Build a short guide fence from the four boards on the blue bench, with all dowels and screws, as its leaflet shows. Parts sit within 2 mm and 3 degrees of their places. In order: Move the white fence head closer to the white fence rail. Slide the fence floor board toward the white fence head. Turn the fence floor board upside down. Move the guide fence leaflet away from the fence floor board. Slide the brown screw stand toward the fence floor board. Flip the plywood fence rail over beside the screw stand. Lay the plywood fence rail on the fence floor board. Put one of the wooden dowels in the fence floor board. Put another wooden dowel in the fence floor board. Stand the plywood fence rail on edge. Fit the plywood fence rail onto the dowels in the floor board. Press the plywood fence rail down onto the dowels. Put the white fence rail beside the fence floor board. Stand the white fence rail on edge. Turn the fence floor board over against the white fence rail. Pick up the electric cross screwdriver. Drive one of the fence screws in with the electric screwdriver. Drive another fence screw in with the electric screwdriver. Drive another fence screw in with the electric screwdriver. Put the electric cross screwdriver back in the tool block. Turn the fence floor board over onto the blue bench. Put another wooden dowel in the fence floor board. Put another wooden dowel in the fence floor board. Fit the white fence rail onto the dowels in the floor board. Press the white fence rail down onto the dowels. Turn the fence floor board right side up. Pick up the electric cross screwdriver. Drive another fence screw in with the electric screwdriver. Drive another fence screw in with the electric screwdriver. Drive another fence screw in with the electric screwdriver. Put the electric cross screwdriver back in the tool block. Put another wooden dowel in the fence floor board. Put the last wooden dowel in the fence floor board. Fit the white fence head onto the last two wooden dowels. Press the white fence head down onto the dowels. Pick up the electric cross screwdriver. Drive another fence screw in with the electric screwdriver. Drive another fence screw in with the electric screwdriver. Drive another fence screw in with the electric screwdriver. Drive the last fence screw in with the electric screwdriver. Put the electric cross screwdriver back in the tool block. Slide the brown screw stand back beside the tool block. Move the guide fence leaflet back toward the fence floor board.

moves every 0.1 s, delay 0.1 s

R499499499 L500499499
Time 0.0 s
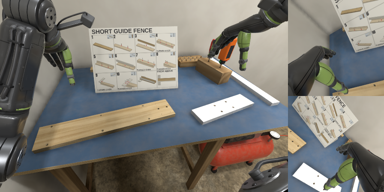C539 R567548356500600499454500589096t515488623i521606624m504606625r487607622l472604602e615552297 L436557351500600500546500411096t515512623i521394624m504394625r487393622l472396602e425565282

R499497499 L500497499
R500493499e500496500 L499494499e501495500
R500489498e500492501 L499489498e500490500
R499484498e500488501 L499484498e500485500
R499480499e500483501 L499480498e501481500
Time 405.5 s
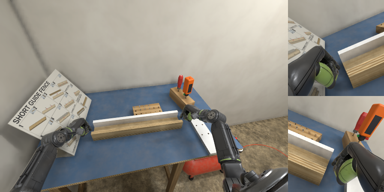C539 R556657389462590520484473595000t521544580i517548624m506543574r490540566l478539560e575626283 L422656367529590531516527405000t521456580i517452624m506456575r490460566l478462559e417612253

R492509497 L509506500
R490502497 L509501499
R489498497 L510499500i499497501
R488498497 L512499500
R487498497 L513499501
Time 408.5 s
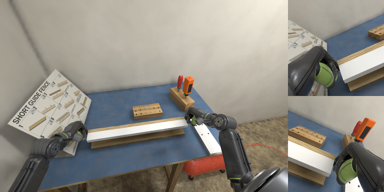C539 R556644372465591521485472595000t521544580i517547624m506543574r490540566l478539560e577629268 L427642350526591532517529406000t521456580i519457622m506456575r490460566l478462559e412619238

R489495479513497506500 L519496483513502499500i500505498
R489496478515497506500 L519497483517502500500
R489498478514497505500 L519499482515501499500i500501499
R488499479510497504500e497499470 L520503480511501498500i500502499
R488503478505497504500e506495473 L519507480i499497502
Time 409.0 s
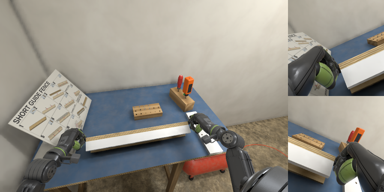C539 R558642364461582542486449585000t521544580i517548625m506543574r490540566l478539560e575630253 L428640343523582553515551415000t521456580i519464619m506456575r490460566l478462559e413625224

R488505477502497503500e507494475 L518510480502502498500i500501500
R487508476504497503500e505492473 L518513480505502498500i500501499
R487512476508496504500i502491497e504491471 L517517481509502499500
R487517478511496504500i502490497e496495474 L517520482512502500500i500503498
R487520482512496504500i503486495e482502481 L516520485513501500500
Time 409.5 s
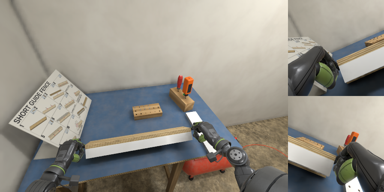C539 R560644354459574553488438577000t521544580i516555627m506543574r490540566l478539560e578626239 L430643333522574564513563423000t521456580i518455624m506456575r490460566l478462559e415628211

R486519487509496503500i503485495e475506490 L515520490509501500500
R485516492505496502500i503485495e477507496 L514518495505502499500
R484508498503496502500e486505499 L514509500
R485499498i501496498e495502500 L515499501502502498500
R485498497500496502500i500498499e498501500 Li499501499
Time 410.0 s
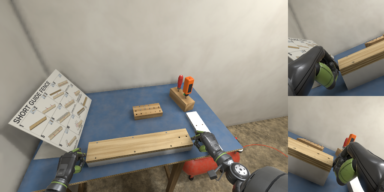C539 R561650349458566562489428569000t521543580i519542622m506543574r490540566l478539560e570628232 L431649328520566572512572431000t521457580i518456623m506456575r490460566l478462559e418629202

Ri500499500 Li499500500
Ri500501500 Li499500500
Li499499500
hold
R490499499i500499500 L510498501i499499500
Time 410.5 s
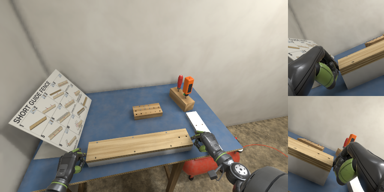C539 R561650349458566562488428569000t521544580i518543623m506543574r490540566l478539560e571627232 L431649328519566573512572432000t521456580i518455623m506456575r490460566l478462559e418629202

R494498500 L506498500i499500500
R499497502i500499500 L501498499i499499500
R503496502499498501500i500502501 L497496499500501498500i499498501
R506491502495499500500e527489500 L493490499496501498500
R508485502491500499500i500502501e546478499 L491485500491501498500
